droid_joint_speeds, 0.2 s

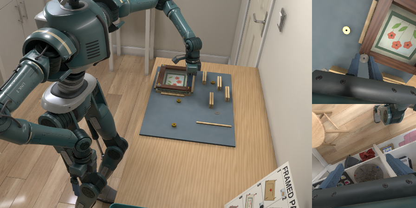R joints 71 87 -123 129 -130 54 -123, 222 -352 16, 0 -1 -100, 1 100 -1, 110. L joints 86 63 -111 102 -97 66 -120, 429 330 86, 0 -1 -100, -33 95 -1, 22. Torso joints 459. Base. Camera 702 -1020 1003, -25 75 -61, 94 34 4

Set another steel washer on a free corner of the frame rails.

[0.00, 0.00, 0.00, 0.00, 0.00, 0.00, 0.00, 0.00, -0.05, 0.00, -0.01, -0.01, -0.03, -0.05, 0.01, 1.00, 0.000, 0.000, 0.000, 0.00]
